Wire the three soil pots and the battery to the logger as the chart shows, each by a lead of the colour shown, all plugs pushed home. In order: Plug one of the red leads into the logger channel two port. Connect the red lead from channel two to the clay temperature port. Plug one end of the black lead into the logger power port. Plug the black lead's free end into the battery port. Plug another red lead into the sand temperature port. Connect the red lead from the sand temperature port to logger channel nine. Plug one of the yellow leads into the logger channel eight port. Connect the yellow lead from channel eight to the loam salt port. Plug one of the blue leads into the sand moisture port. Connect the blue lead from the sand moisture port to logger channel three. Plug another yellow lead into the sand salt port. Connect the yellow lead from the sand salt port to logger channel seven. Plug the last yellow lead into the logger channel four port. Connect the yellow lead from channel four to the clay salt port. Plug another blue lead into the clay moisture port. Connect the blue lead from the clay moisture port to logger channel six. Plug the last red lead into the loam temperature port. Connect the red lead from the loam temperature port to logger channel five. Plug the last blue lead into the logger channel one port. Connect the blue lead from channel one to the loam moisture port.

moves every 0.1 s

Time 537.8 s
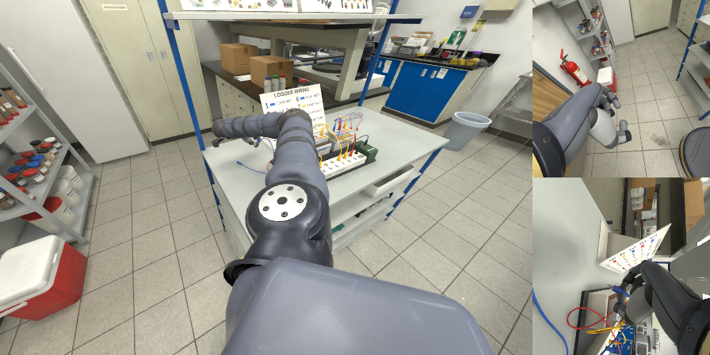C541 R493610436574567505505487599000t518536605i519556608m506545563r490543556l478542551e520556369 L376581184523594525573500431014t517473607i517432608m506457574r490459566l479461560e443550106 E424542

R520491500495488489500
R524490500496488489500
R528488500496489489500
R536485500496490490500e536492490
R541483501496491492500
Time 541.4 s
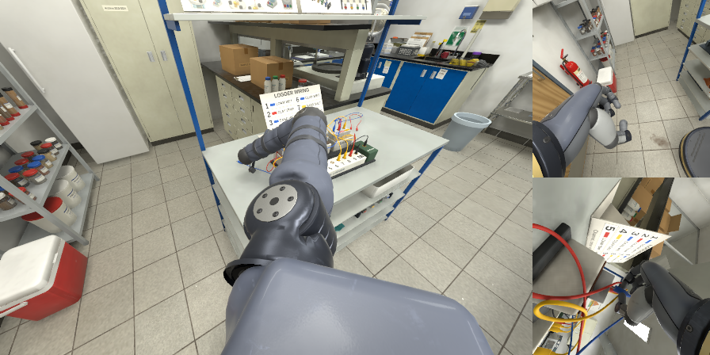C541 R520607438597504524476492597000t516537605i519556608m506545563r490543556l478542551e530555368 L376581184523594526573501431014t517473607i517432608m506457574r490459566l479461560e443550107 E424542

hold
hold
R501506501
R504506502
hold
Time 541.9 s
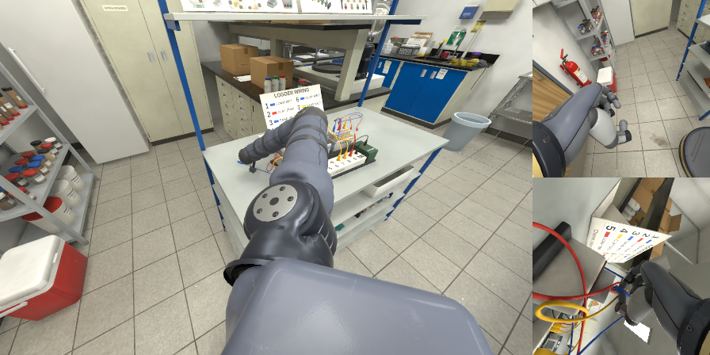C541 R521607438597504524476492597000t516537605i519556608m506545563r490543556l478542551e530554368 L376581184523594525573501431014t517473607i517432608m506457574r490459566l479461560e443550106 E424542

hold
R500500501
R500495501
R501489501498499503500
R501484500496499508500
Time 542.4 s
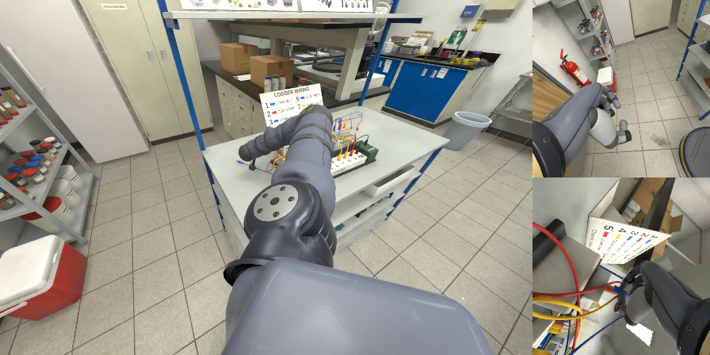C541 R521604437596509525475494597000t517536605i519556608m506545563r490543556l478542551e533553365 L376581183523594525573500431014t517473607i517432608m506457574r490459566l479461560e443550105 E424542

R501483499495500512500
R501486499494500514500
R501489501493499515500e524496490
R501490502493499516500e522498490
R502491501495499513500
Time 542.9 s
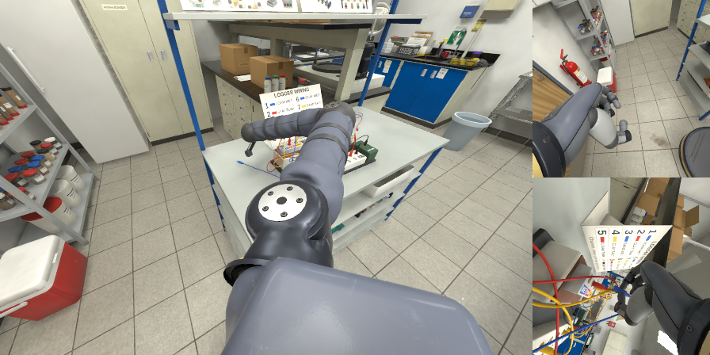C541 R521599438591535523476499597000t517536605i519556608m506545563r490543556l478542551e545549361 L376581184523594525573500431014t517473607i517432608m506457574r490459566l479461560e443550106 E424542

R501492500496499510500
R500495500497500507500
R500498500498500504500
R501499501
hold
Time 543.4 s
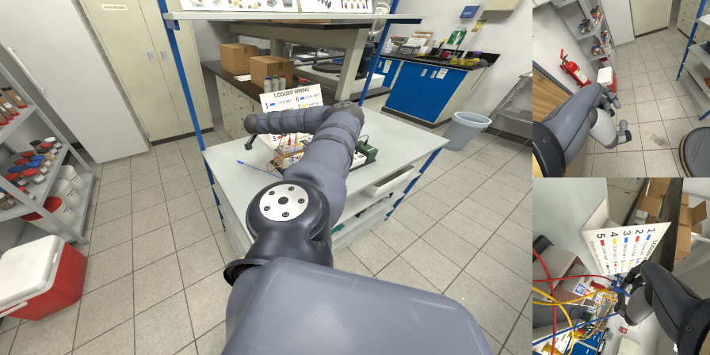C541 R522597438586546522475501597000t517536605i519556608m506545563r490543556l478542551e549548359 L376581184523594525573500431014t517473607i517432608m506457574r490459566l479461560e443550106 E424542

hold
hold
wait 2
R499503500502500495500
R498507499504501490500
R498510499506501486500
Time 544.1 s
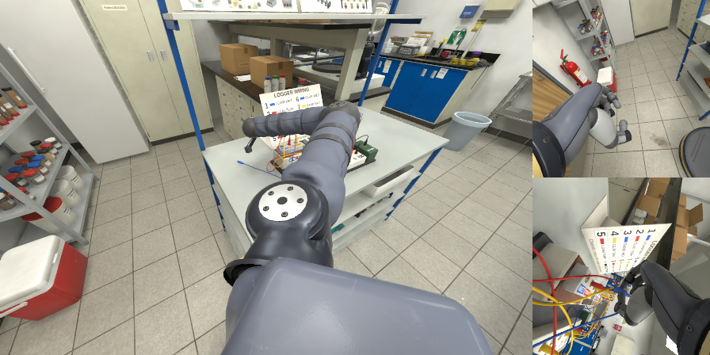C541 R521598438589539523475500597000t517536605i519556608m506545563r490543556l478542551e546549361 L376581184523594525573501431014t517473607i517432608m506457574r490459566l479461560e442550106 E424542

R498511499506501484500
R498511499506501484500
R498511500506501484500
R499510500505500486500
R499508499504500489500
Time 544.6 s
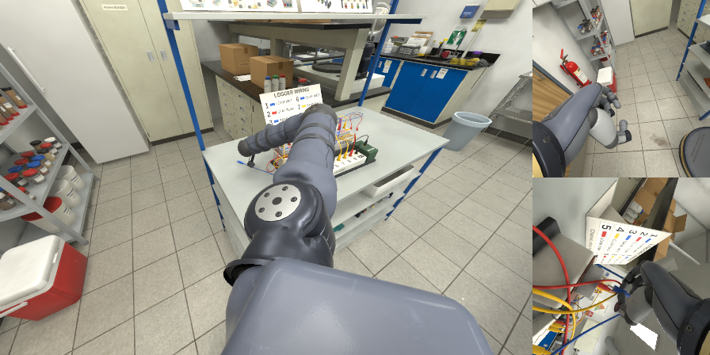C541 R521603438597509524476496597000t517536605i519556608m506545563r490543556l478542551e534552366 L376581183523594525573500431014t517473607i517432608m506457574r490459566l479461560e443550106 E424542

hold
R500501500501500499500
hold
hold
hold
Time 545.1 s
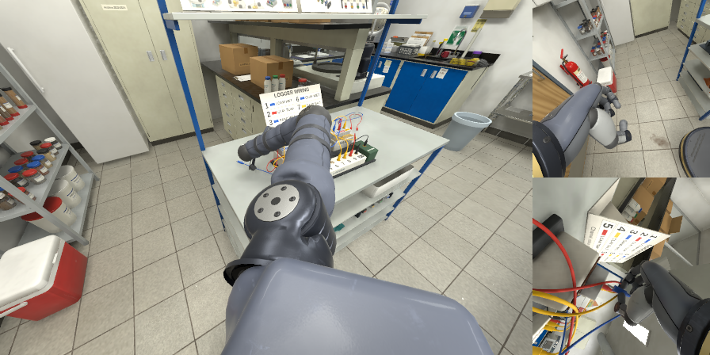C541 R521604437597504524476494597000t517536605i519556608m506545563r490543556l478542551e532553366 L376581183523594525573500431014t517473607i517432608m506457574r490459566l479461560e443550106 E424542

R499503500501500500500
R500506499502500500500
R500506499
R500505500
R500504500
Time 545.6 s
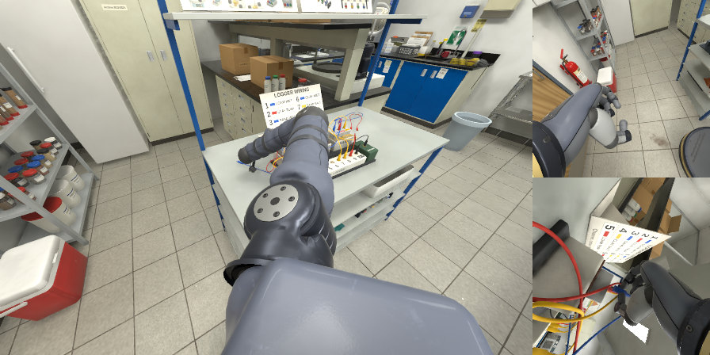C541 R521607437597503524476493597000t517536605i519556608m506545563r490543556l478542551e530554367 L376581184523594525573500431014t517473607i517432608m506457574r490459566l479461560e443550106 E424542

R500503500
R500502500
R500503500
R500504500
R500504500
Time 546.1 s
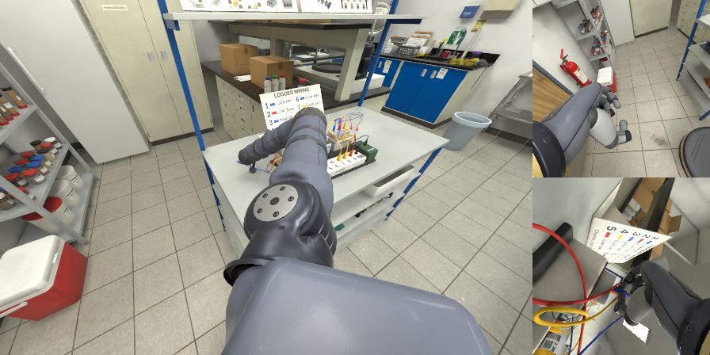C541 R521608438597503524476492597000t517536605i519556608m506545563r490543556l478542551e529555367 L376581184523594525573501431014t517473607i517432608m506457574r490459566l479461560e443550106 E424542

R500504500
hold
hold
R499504500
R498505499
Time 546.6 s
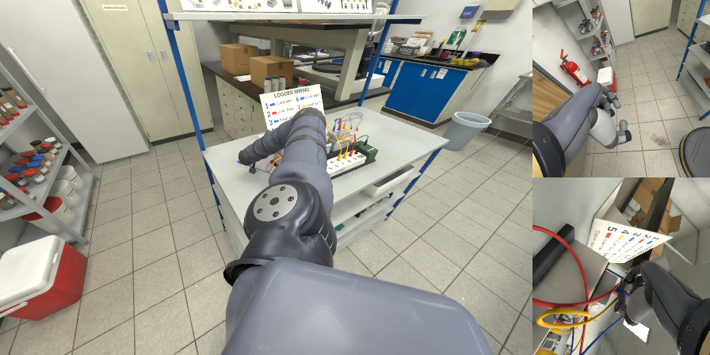C541 R521609438597503524476492597000t516536605i519556608m506545563r490543556l478542551e529555367 L376581184523594525573501431014t517473607i517432608m506457574r490459566l479461560e443550106 E424542

R498507499
R499508499
R500509500
R500509500
R500509501
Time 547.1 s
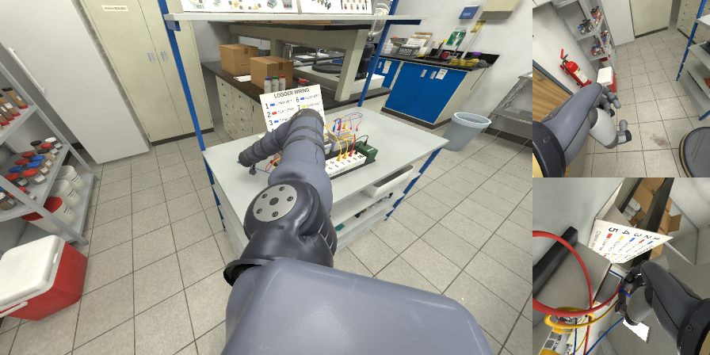C541 R521610438597503524476491597000t515537605i518556608m506545563r490543556l478542551e528556368 L376581184523594526573501431014t517473607i517432608m506457574r490459566l479461560e443550107 E424542

R501509501
R501508500
R500507498
R498507497
R498508498
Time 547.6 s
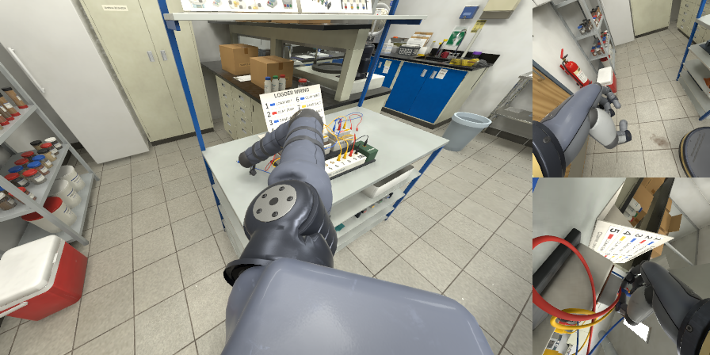C541 R521611437597503524477491597000t515538605i518557608m506545563r490543556l478542551e527556368 L376581184523594525573501431014t517473607i517432608m506457574r490459566l479461560e443550106 E424542

R497508500 L500499502
R497509501
hold
R499510500
hold
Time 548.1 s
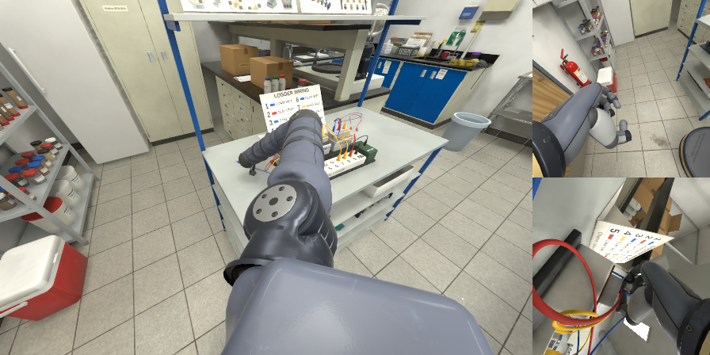C541 R521611438597503524477491597000t514538605i518557608m506545563r490543556l478542551e527556368 L376581184523594526573501431014t517473607i517432608m506457574r490459566l479461560e443550107 E424542

hold
L501499502
hold
Rt506516491i504481488
R498505500t505510495i503487492m500500502r500499502l500499501
R498501500t504500500i501498497m500499506r500499503l501499503
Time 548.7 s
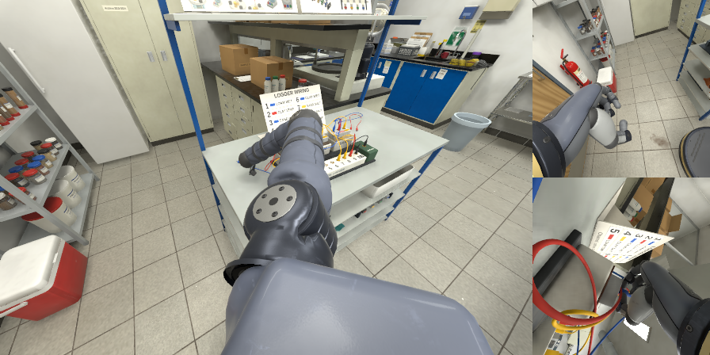C541 R521611438597504524477491597000t514538605i518557608m506545563r490543556l478542551e527556368 L376581184523594526573501431014t517473607i517432608m506457574r490459566l479461560e443550106 E424542

R499501500t503493501i499506499m500497509r500498508l501497506
Rt503491502i499508499m500499505r500499505l501498507
Rt502492502i499507500m500500502
R499499500t500496500i499505500m500500502r500500502
R495497499t500500499m500501504r500500502l500500501
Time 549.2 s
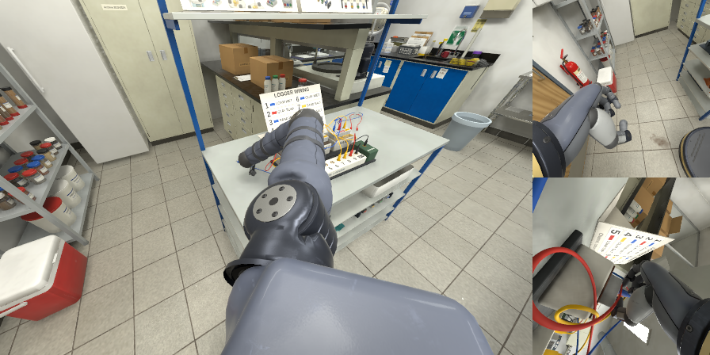C541 R520611437597503524476493597011t518528607i517566607m506543571r490541563l479539559e527556367 L376581183523594525573500431014t517473607i517432608m506457574r490459566l479461560e443550106 E424542

R490495498l500500501
R484492496m500501502r500499501
R480488495i500498500r500499501
R479480495
R480472496r500500501
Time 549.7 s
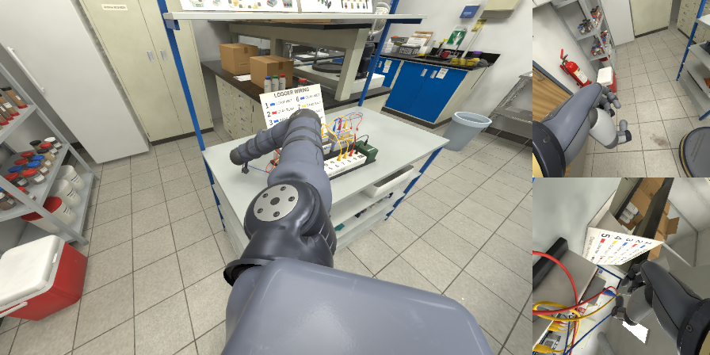C541 R511605435597504524476493597011t518529606i517566607m506544574r490540565l479539560e526556368 L376581183523594525573500431014t517473607i517432608m506457574r490459566l479461560e443550106 E424542

R485461496i500499500
R490453497
R495456498
R497467499
R498482500
